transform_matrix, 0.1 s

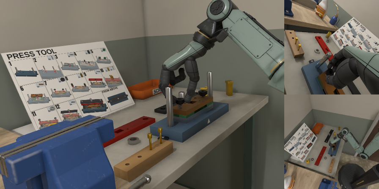R 363 274 99, -1 1 -100, 20 98 1, 21, tips 20 36 148, 31 76 150, 8 75 149, -13 51 67. Base. Camera -389 382 306, 97 0 -24, -2 -100 -8
matrix: -0.980 0.199 -0.008 0.363 0.198 0.980 0.015 0.274 0.011 0.013 -1.000 0.099; gripper: 0.021; thumb: 0.020 0.036 0.148; index: 0.031 0.076 0.150; middle: 0.008 0.075 0.149; ring: -0.013 0.051 0.067
base: 0.000 0.000 0.000

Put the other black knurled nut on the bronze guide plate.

matrix: -0.980 0.199 -0.009 0.363 0.199 0.980 0.016 0.274 0.012 0.014 -1.000 0.094; gripper: 0.006; thumb: 0.020 0.045 0.146; index: 0.030 0.071 0.148; middle: 0.008 0.070 0.148; ring: -0.013 0.051 0.068
